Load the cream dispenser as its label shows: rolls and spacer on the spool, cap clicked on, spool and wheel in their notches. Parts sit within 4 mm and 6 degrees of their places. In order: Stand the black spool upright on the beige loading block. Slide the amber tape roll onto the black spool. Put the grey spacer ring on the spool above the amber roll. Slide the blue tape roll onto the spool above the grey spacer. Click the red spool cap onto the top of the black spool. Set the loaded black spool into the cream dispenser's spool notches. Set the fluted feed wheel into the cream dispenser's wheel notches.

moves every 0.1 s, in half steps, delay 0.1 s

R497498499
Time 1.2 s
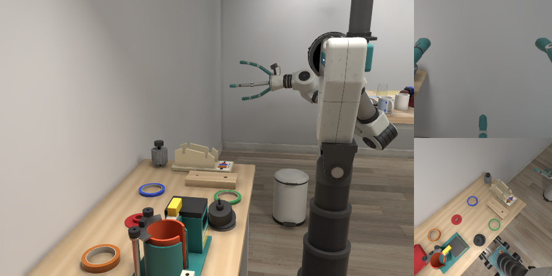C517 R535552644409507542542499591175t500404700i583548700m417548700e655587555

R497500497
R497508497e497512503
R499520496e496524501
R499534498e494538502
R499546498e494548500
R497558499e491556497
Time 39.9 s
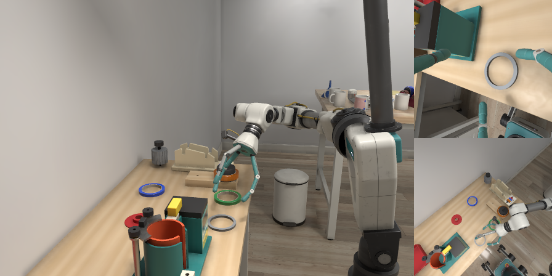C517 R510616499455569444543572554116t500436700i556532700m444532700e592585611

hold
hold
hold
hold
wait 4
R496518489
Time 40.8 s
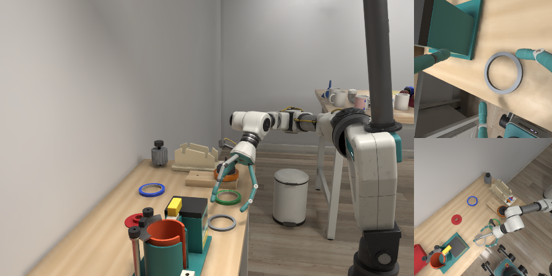C517 R509621496457569442542572555116t500436700i556532700m444532700e589588610

R490536480
R483552472
R480552471
R483548472
R486540475
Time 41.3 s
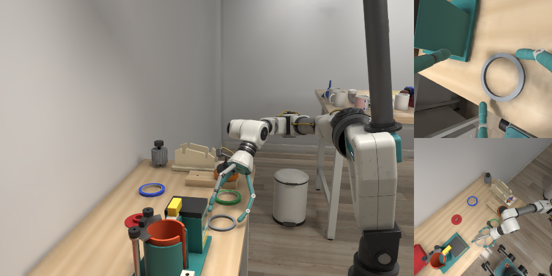C517 R506629492457569442542572555116t500436700i556532700m444532700e586592608

R493528483t500505500i494496500m506496500
R498516492502500499500t500501500i499499500m501499500
R501508497t500505500i494498500m506497500
Rt500498500i502504500m498503500
Ri502505500m498505500
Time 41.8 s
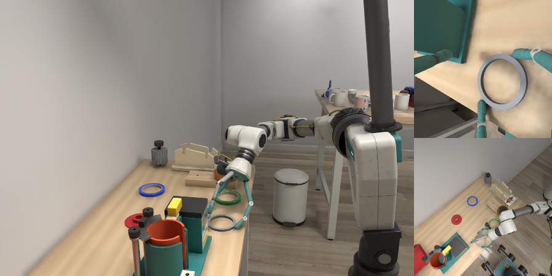C517 R505634490457570443542572556107t500440700i553527699m448527699e583595606

Rt500501500i499504500m500504500
Ri499505500m501505500
Rt500502500i496502500m504502500
Rt500505500i495500500m505500500
Ri492499500m508498500
Rt500514499i481492499m519492499
Rt500521498i470486497m530486497
Rt500498500i498502501m502502501
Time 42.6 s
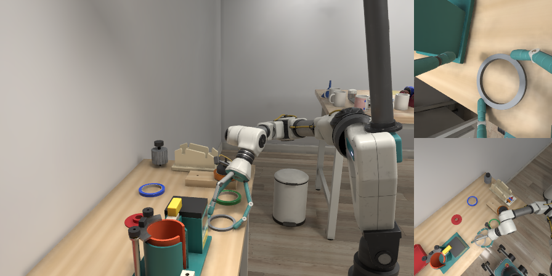C517 R505634490457570443542572556097t500447699i550525699m451525699e583595606

Ri498506501m501506501
Rm501508500
Ri496506500m503506500
Ri496506500m503506500
Ri495506500m504506500
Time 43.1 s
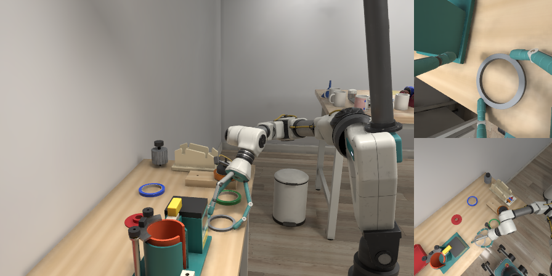C517 R505634490457570443542572556099t500445699i550526700m450526700e583595606

R502492499m505506500
R503476501i494506499
R504454513500506500500e514470512
R508432533500512500500m506501499
R511418560501520502500i494498500m507499499
R515414586500526500500i493497500m507497499
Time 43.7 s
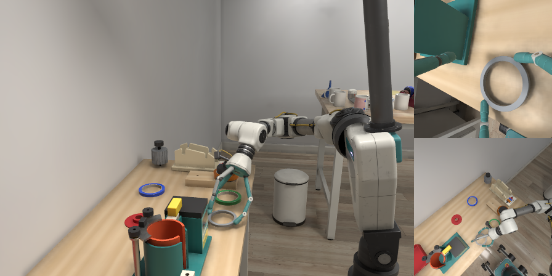C517 R505628492456570444543572554104t500445699i549533699m450533700e584592607

R516416608500528500500i493496500
R517420620500530500500i492496500m507496500
R518426629500530500500i492495500m508496500
R519434631500532500500i491495500
R518440635500532500500m509496501
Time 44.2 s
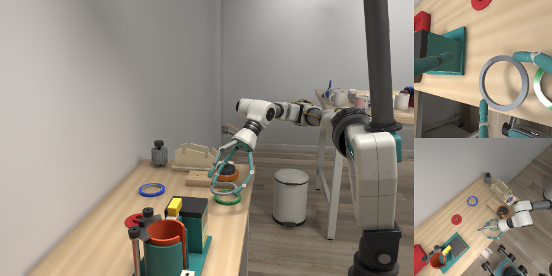C517 R507612514445570453553572545101t500445699i550530699m450530699e603580613

R518446635500532500500i491496500
R517452637500532500500m509496501
R517458639502534499500i490497500m510497500
R516466636502534499500e608454478
R515478627502534499500i489498500
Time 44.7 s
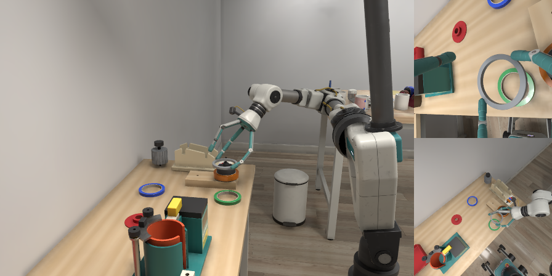C517 R509602544437570467562572532099t500445699i550527699m451527700e630568613

R513494605500530500500
R510512577500524500500i489498500m511498499
R506518546501518502500i488498500
R505514522
Rm512498499
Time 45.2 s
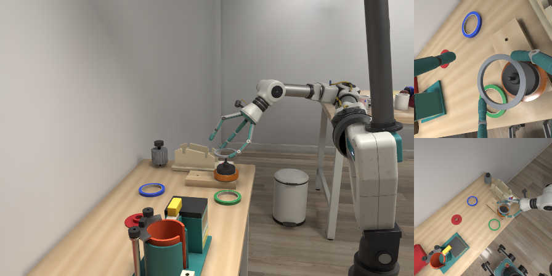C517 R511601565431570479567572519099t500445699i549527699m451527700e644562609

R502500499i487498500m512498500
hold
Rm513498500
Ri487499500
Ri486499500
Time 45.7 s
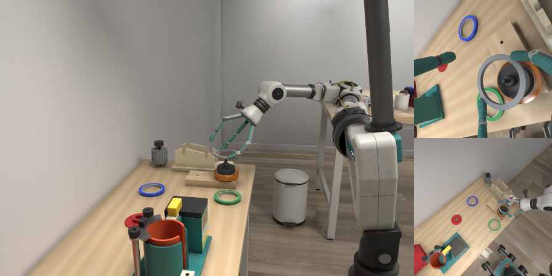C517 R511602567430569481567572518099t500445699i549527700m451527700e645561609

R501512497
R501530497499500498500m514498499
R501548497
R501554497i485498499m515498499
R501550497
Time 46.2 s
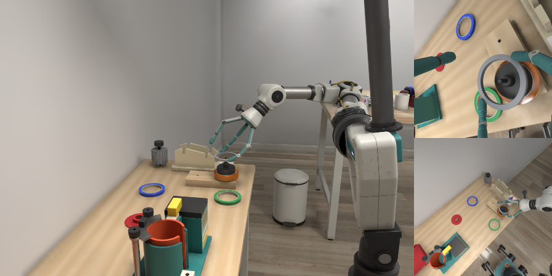C517 R511607567431570481567572518099t500445699i549528700m451527699e645561609

R501540497i485497499
R501532497m515498499
R501528496i484497499m516498499
R501532496
R501536496
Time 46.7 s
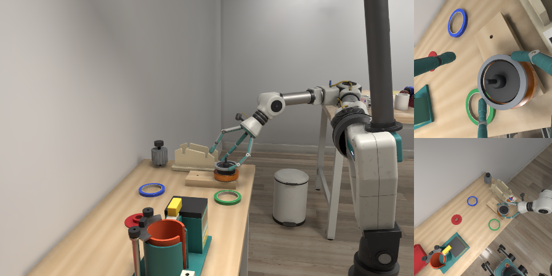C517 R511615567431570481568572518099t500445699i549528700m451527699e645561609

R501530496
Ri483497498m517499499
hold
hold
Rt500498500i484499499m516500500
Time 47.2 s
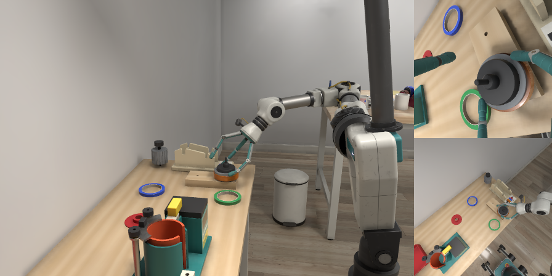C517 R511620567431570481567572518099t500445699i549527699m451527699e645561609

Rt500492500i489502500m510504500
Rt500489500i494506501m505507501
Rt500491500i496507501m503508501
Ri497507501m501509501
Ri498506500m500509500
Ri499505500m498510500
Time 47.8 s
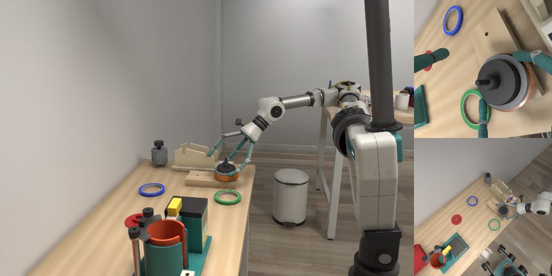C517 R511620567431570481567572518109t500434700i551531700m451528700e645561609

Ri500505500m496511500
Ri501504500m494512500
Ri502504500m493512500
Ri503503500m491513499
Ri504503500m490513499
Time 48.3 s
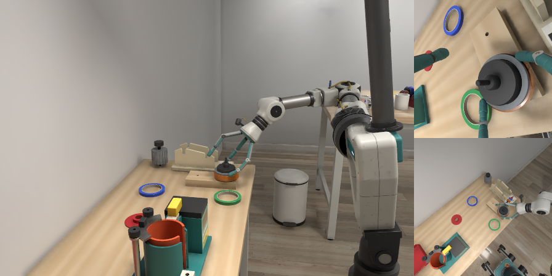C517 R511620567431570481567572518113t500433700i553534700m449531700e645561609

Rm494506499
Ri503499500m499495500
Ri502497499m501492500
hold
hold
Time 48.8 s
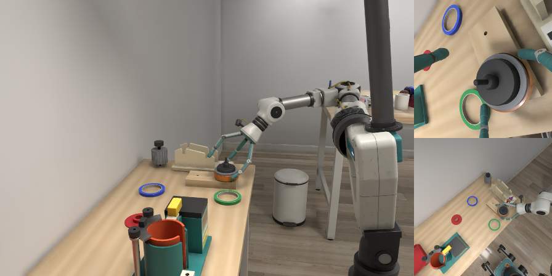C517 R511621567431570481568571518122t500433700i557534700m441536699e645561609

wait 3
R513480500
R520460502t500497500i502501500m498500500
R515438501
R495430497501502502500t500498500
R451440490
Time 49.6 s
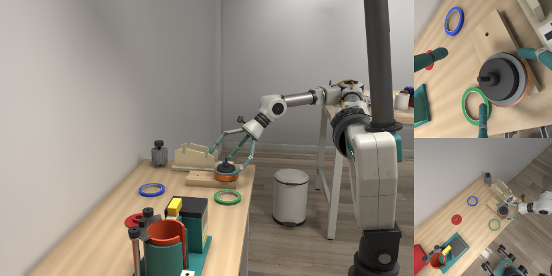C517 R513616567431570481568571518124t500431700i559534699m441534699e648559608

R410458482501504502500
R381476475499504503500
R368490473
R365498472499504503500e345572520
R365506472501506504500
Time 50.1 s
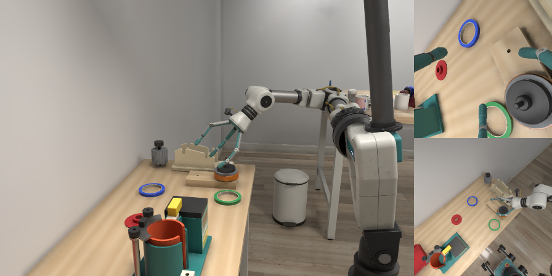C517 R497608565430569482567572517125t500431700i559535699m440534699e628569614

R365512472
R365518472
R367524471501504502500
R369528472501504504500
R380536473501504504500
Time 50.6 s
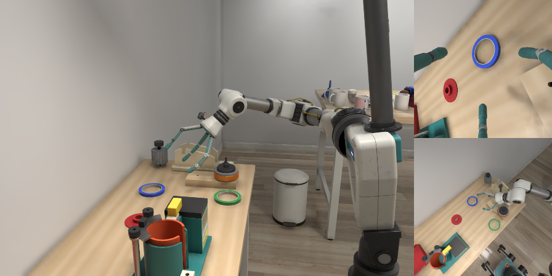C517 R469611559429568484567573515125t500431700i559535699m440534699e597581612

R394538477501504504500
R416540481e433524473
R441536485
R466522492501502502500
R486510494
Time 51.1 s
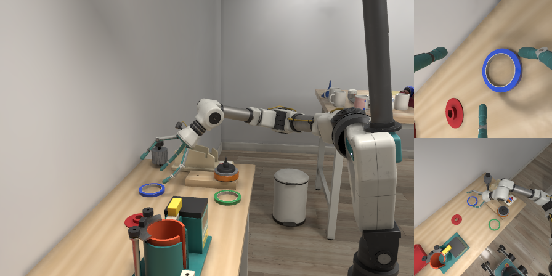C517 R448619555428567485566574514125t500431700i559535699m440534699e578587606

hold
hold
hold
R490516495
R479534492
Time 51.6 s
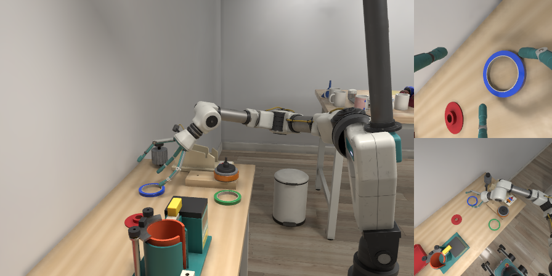C517 R446621555427567486566574513125t500431700i559535699m440534699e577588605

R470548491
R467552489
R472546490
R476538491i499499500m501500500
R486526494t500505500i493496501m507496501
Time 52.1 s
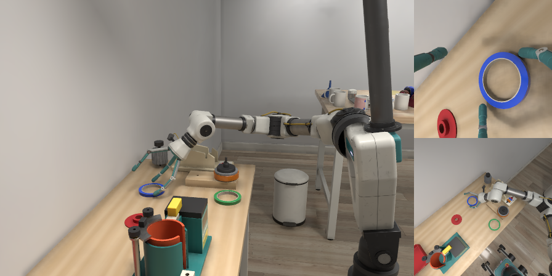C517 R440630553427567485566574513125t500431700i559535699m440534699e573592603

R497516497t500502500i499499500m501500500
hold
Rt500498500i503503500
Ri504503500m497504500
Rt500503500i500502500m500502500
Rt500504500i494498500m505499500
Rt500510500i487494500m513495500
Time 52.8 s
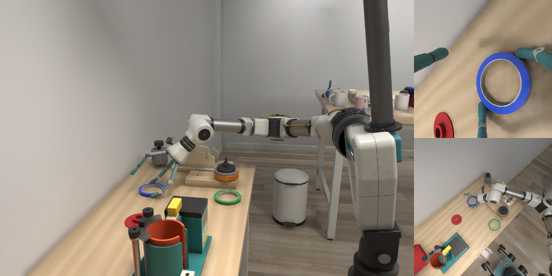C517 R439633553427567486565574513118t500433700i557531700m444531700e572593602

Rt500501500i499502500m501502500
Rt500501500i500502500m500503500
Rt500501500i498502500m503502500
Ri497501500
Rt500502500i496501500m504501500
Rm505502500
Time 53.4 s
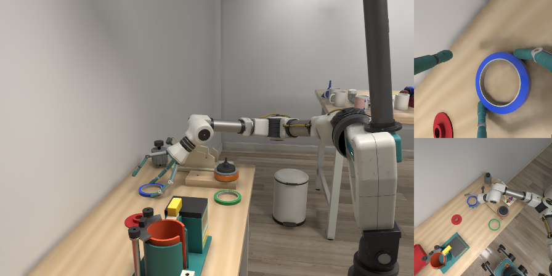C517 R439633553427567486566574513109t500441700i554529699m446529699e572594602

Ri495502500
Rm506502500
Ri494502500m506502500
Rm507502500
hold
Ri493502500m507502500
R501490497m508502500
R504474499i492502500
R515452500m508502500
R535428504i491499500m509500500
R561416508
R588412514i491498501m509498501
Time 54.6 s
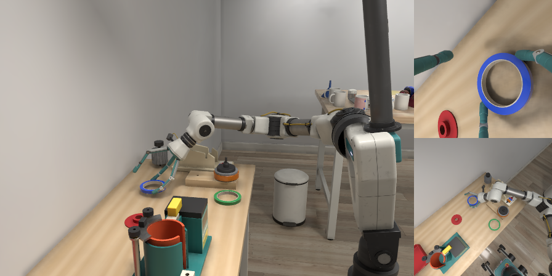C517 R441628553427567486566574513110t500441700i554532699m447532699e573591603

R610416515500498500500i490497501
R623420517m510497501
R632428519i490496500m510496500
R634434520500498500500i490496500m511496500
R639440521i489496500m511496500
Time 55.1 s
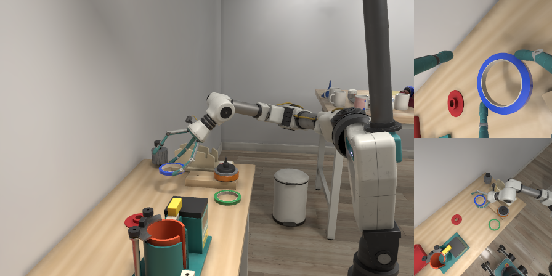C517 R461612558427567485565575513110t500441700i553531700m447532700e590583610

R639446521499496498500m511496500
R641452520i488497500
R643458520m512496500
R638468519m512496499
R629478518500498500500i487497499m513496499e667430470
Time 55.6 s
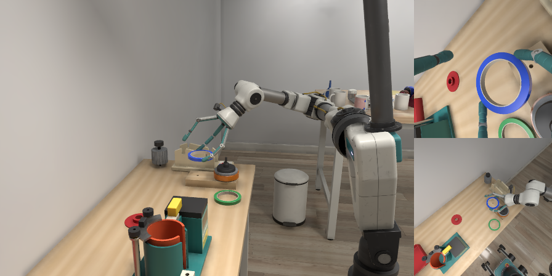C517 R489601563427567484565575514109t500441700i553530700m447530700e619573614

R607494514
R579512511
R550520505i487497500m514498500
R524516503499498498500i486497500
R510506499
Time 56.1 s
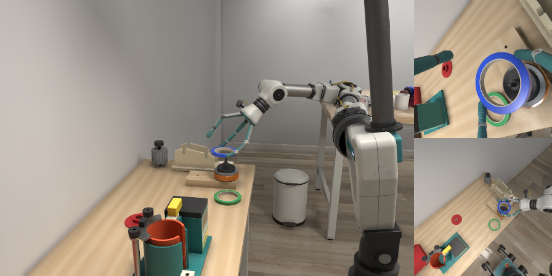C517 R510601566427566484565575515108t500441700i553530699m447529699e645561609

hold
Rm515498500
Ri485497500
hold
Rm516498500
Ri484497500
R499496496
hold
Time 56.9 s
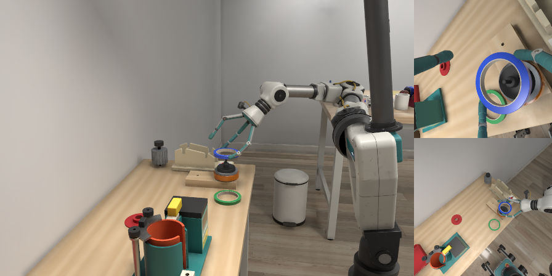C517 R511602567428567483565574515108t500441700i553530699m447530699e647561608

Ri483496500m517498500
hold
hold
R501512496m518497500
R501528496i482497500
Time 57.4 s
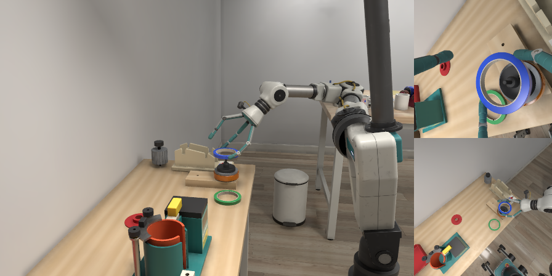C517 R511602567428567483565574515108t500441700i553530699m447530699e647561608

R501546496
R503554495502500499500
R503550495m519497500
R501540496i481496500
R501530496
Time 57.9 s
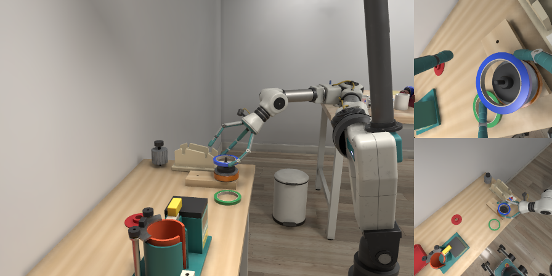C517 R511610567428567483565574515108t500441700i553530699m447530699e647560608

R501524496
R501524496m520496500
R501526496
R501520497i480497500
Rm521496499
